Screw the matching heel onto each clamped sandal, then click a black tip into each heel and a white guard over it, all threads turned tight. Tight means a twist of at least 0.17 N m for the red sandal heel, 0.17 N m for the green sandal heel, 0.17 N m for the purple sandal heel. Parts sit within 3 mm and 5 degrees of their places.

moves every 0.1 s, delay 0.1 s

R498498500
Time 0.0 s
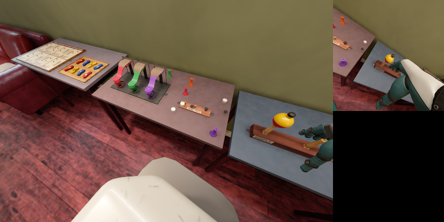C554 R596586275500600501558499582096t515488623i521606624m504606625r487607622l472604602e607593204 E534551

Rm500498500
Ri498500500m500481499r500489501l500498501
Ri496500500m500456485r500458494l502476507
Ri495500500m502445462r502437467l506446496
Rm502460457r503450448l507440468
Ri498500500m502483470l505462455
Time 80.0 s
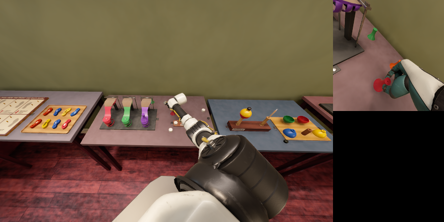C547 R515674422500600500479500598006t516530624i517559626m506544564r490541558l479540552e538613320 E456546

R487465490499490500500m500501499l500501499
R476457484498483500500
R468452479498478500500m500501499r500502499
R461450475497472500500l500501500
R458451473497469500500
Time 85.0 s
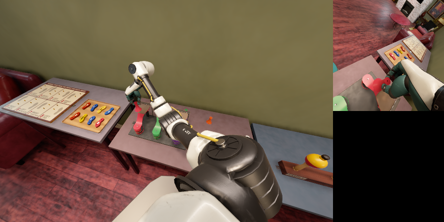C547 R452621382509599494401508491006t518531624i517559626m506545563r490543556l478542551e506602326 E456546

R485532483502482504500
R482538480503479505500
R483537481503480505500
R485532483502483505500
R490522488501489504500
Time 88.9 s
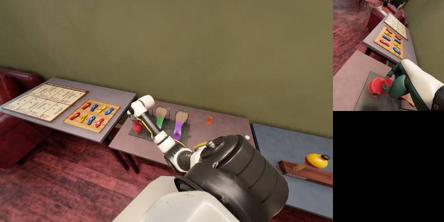C547 R448652372499600500411500545007t515530624i518558626m506545563r490543556l478542551e512626299 E456546

R499498499t499500500i500499500
Rt500498500i500502500
Rt500497500i500504500
Rt500491499i500513499m500500502r500499502l500499501
R502499498t500489500i499513500m500497504r500498505l500499504
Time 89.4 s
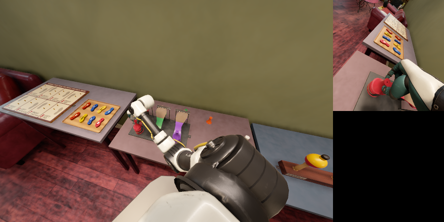C547 R448651372499600500411499545013t515525625i517562626m506545563r490543556l478542551e511626299 E456546

R509497494t500494500i499509500m500498508r500499504l500499503
R516495491t500500501m500499507r500498506l501499505
R519495496500498499500t500503500i499501500m500501506r500499505l500500503
R517497504500497500500m500501504r500499504l500500503
R516499505500496499500i499495499r500500502l500500502
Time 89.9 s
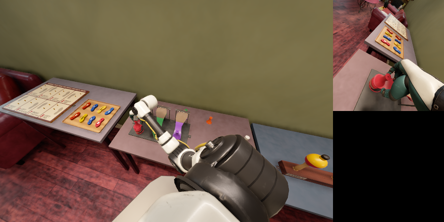C547 R453650371500600500410500544026t515520625i516579626m506543572r490540564l478540557e516627299 E456546

R515499500500496500500i499492499r500500502
R511499490500496500500i500491499r500500501
R505498483500496500500i501490499
R497499480500496500500l501499501
R489499479499495500500i502490499
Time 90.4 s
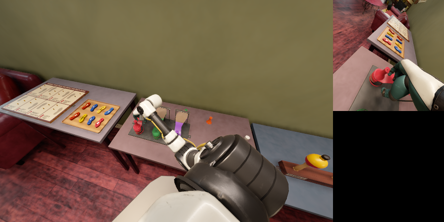C547 R458650369500600501408500539023t515520624i514574625m506544574r490540566l478540559e523627299 E456546

R483500486500495500500
R483500498500495499500i501503501
R489500510500496500500i500505501
R496499518499496500500i500506501
R504499520500496500500i499507501
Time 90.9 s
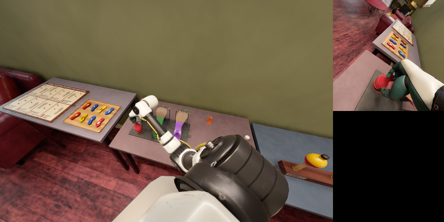C547 R452651368500600499405500531020t515521624i518567625m506544574r490540566l479539560e518627301 E456546

R511498520501496500500i498508501
R516499515501497499500i496503500
R516499504500497499500i497496499
R512499492500497500500i498493499
R507498483501496500500i500493499
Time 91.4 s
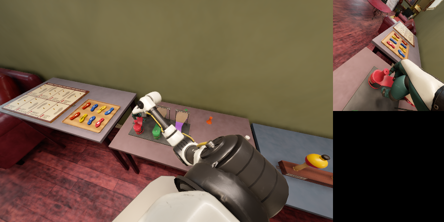C547 R457651372500600500403500526026t515520624i514579626m506544574r490540566l479539560e522624305 E456546

R499498479500496500500i501492499
R492499477499495500500i502490499
R484500480499494501500i501493500
R483500492500495500500
R486500507500495500500i500505501
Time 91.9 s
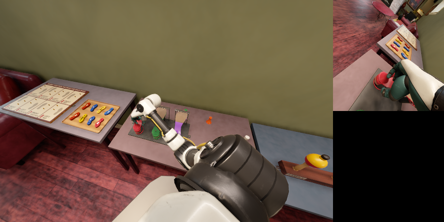C547 R454651367500600501402500519020t515520624i515567625m506544574r490540566l479539560e520626302 E456546

R493500517500496500500i500505501
R501499522500496500500i499507501
R507498523501497500500i497510501
R513499518501497499500
R515499507500497499500
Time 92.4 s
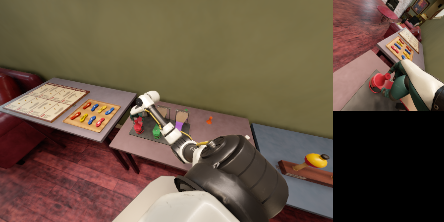C547 R455651374500600500401500512026t515521624i514579626m506544574r490540566l479539560e520622309 E456546

R513498494500496500500i500495500
R508497484500496500500i500496500
R501498479500496500500i501494500
R494499475499495500500i502493500
R487500480500495500500i501499500
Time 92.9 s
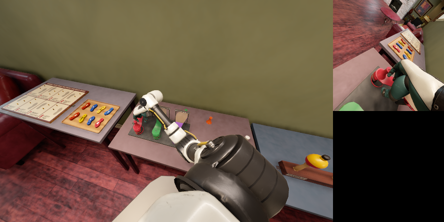C547 R457651369500600500400500507020t515520624i515567625m506544574r490540566l479539560e524624306 E456546

R484500492500495500500i501505501
R486500507500496500500i500505501
R490499515500496500500
R495499513i499505500
R498498509501499500500
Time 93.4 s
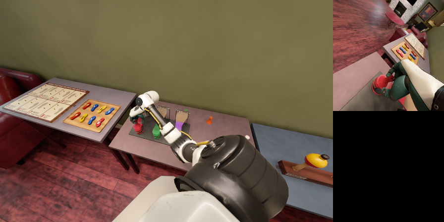C547 R453651370500600499400500499022t515520624i518571626m506544574r490540566l479539560e519623308 E456546

Ri498502500
R501498502i498499500
Ri498498499
R502498503i498496499
R504498510500499500500
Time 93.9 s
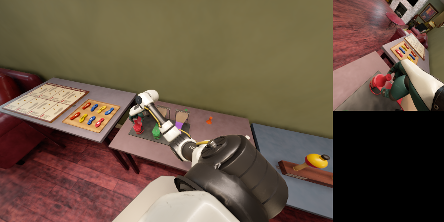C547 R452651371500600500400500499025t515520624i515578626m506544574r490540566l479539560e517622309 E456546

R508498513500497500500i499494500
R513498511501496500500
R515499501501497500500i500492499
R514498491501497500500i501492499
R508498483500496500500i501493499
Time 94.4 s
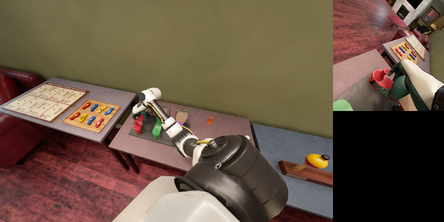C547 R457651375500600501400500494025t515520624i513577625m506544574r490540566l479539560e520619312 E456546

R502499477499495499500i502492499
R496500477499495500500i501496500
R494500485i500502501
R493500495500498500500i500504501
R495499499i500505501
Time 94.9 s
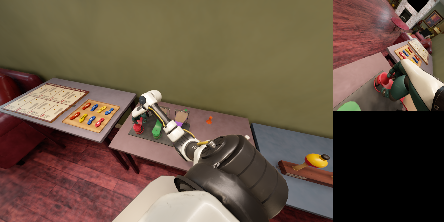C547 R456651369500600500401500489020t515520624i515568625m506544574r490540566l479539560e522622310 E456546

R495499500500499500500
R496498499500498500500i499505500
R493498502i499505500
R490498509500497500500i499506500
R491498516500497500500i499507501
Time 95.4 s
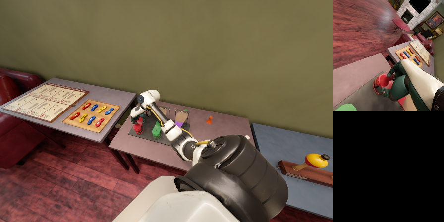C547 R454651369500600500401500486021t515521624i516569625m506544574r490540566l479539560e519621310 E456546

R495498521501496500500i497509501
R502497523502497500500i496509501
R509499518501497500500i496501499
R513499508501497500500i497496499
R514498494500497500500i499494499
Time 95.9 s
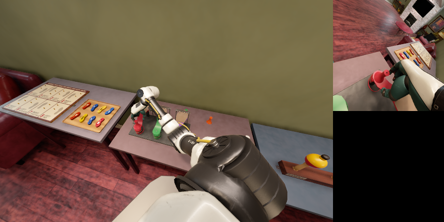C547 R455651376500600500402500479026t515520624i514580626m506544574r490540566l479539560e516616316 E456546

R510497484500497500500i500494500
R505498478500496499500i501490500
R502498475499495499500i502485500
R500499475498494500500i503482499
R500499476i504481499
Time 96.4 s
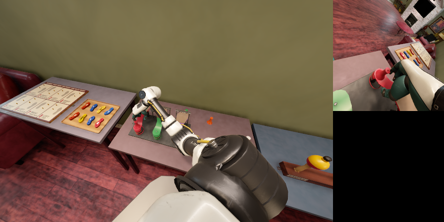C547 R457651372500600502402501479028t515520624i512583626m506544574r490540566l479539560e521618310 E456546

R499499476498492500500i504480498
R502495494501500500500i504480497 B500500500
Ri505479497
Ri504479496
Ri505479496
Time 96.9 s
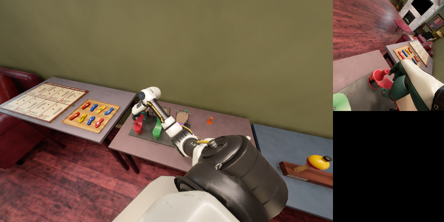C547 R457650374500600504401501483026t515520624i513579626m506543574r490540566l479539560e521619311 E456546

Ri505477496
R502497495497496501500i505477495
R499498500495496501500i505476495
R495499501495493500500
R489498497496486500500i505479495
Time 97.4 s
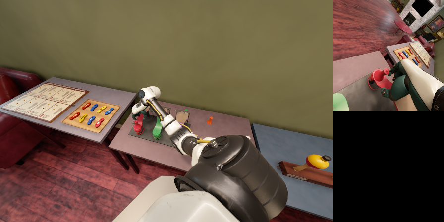C547 R455651375500600500402500479017t515520624i517562623m506544574r490540566l479539560e517616315 E456546

R484499488498480501500i502492498
R484500481500477501500i498511504
R488501479500481500500i498520506
R492500482499488500500i496529508
Ri495537509
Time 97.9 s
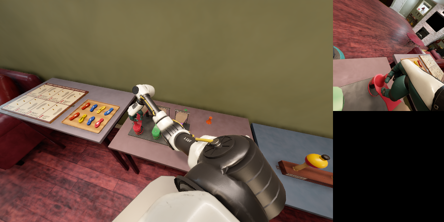C547 R450651371500600499412500452009t515521624i519546617m506544574r490540566l479539560e507612316 E456546

Ri495543509
Ri494548508
Ri494553506
Ri495558504
Ri495558503
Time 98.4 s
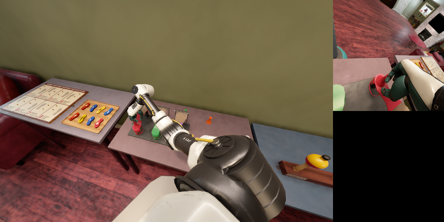C547 R450650371501600499413500451010t515521624i518548619m506544574r490540566l479539560e506612317 E456546

hold
Ri496558503
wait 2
R481504484i497558503
R475507482
R475506482
R482504484
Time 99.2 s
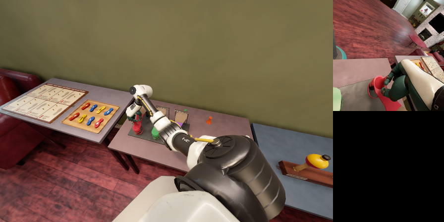C547 R447652370501600499413501451003t515521624i520534613m506544574r490540566l479539560e503612316 E456546

Ri495572509
hold
hold
Ri494574511
hold
Ri493574511
Ri493574510
hold
Ri492574510
hold
hold
hold
R489500488
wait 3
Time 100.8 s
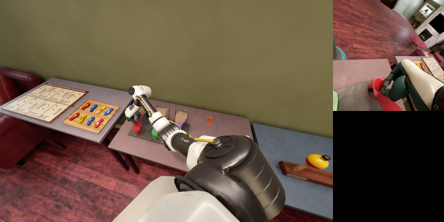C547 R447652369501600499413500451002t515521624i521531612m506544574r490540566l479539560e503612315 E456546

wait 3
R489499488
hold
hold
R489499488500502502500t500511500i494531516
R489499488500504502500i495525514
R489499488500504502500t500511500i496521513
Rt501513499i496521511
Rt501515499
Rt501517498i496522511
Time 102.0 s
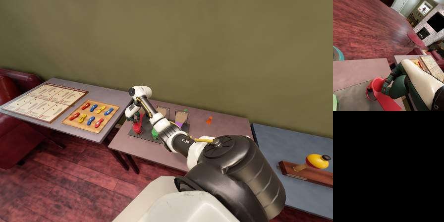C547 R446652369500600500411500454000t514522626i521528614m506544574r490540566l479539560e504613315 E456546

Rt502518498
Rt502519498
Rt501519498i496523511
Rt501516498
Rt502520496i497520509m500500498r500500498l500500499
Rm500500497r500500497l500500498
Rm500500497r500500497l500500497
Rt503518497m500500497r500500497
Rm500500497r500501498l501501498
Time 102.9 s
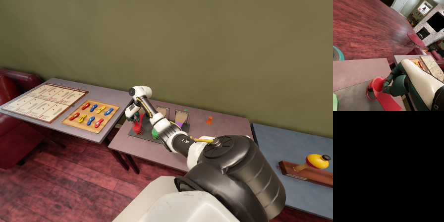C547 R446652370500600500411500454000t511525627i521530613m506544571r490540563l479539557e504613315 E456546

Rt503517497r500501498l500501498
Ri498520510
Rt505513498
Rt507529491i500508506
Rt510544480i502495499m500500499r500500499
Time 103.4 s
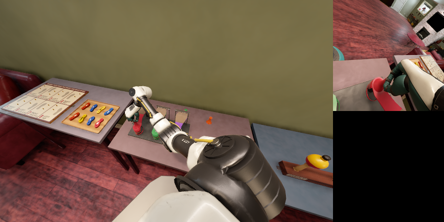C547 R446652369500600500411500454000t508530626i520529611m506544568r490541561l478540555e504613314 E456546

Rt514552471i506489493m500500497r500501498l500501498
Ri508491495r500501497l501501498
R490498491t516549473i504491493m500500497l501501498
Rt515545474i501496497m500501498r500501498l500501498
Rt515544474i500496498m500501498r499501498
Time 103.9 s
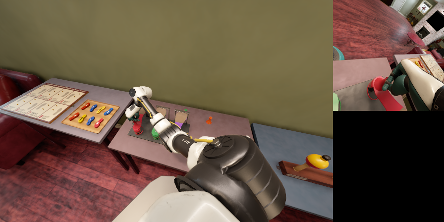C547 R447652369501600500411500455000t506538623i523521608m506544565r490542558l479541553e504614314 E456546

Rm500501498
R487496488499502502500t516544475l500500499
R488497489499519502500t516544475i502493494
R488497489499535502500i502492493
R488496488499531503500t515541477i502494495m500500499r500501499
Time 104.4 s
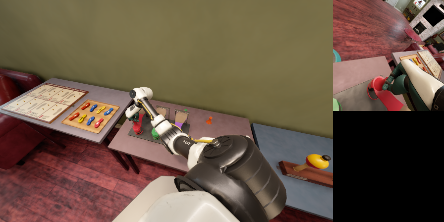C547 R447653369501600500403501476000t504540623i522524611m506545563r490543556l478542551e508618310 E456546

R488496488t516541477m500501498r500501498l500501499
Rt519541476i502493493m500500499r500501499
R488497489499500502500
Rt520538478i501494495m500500501l501499501
Ri501496497m500500501
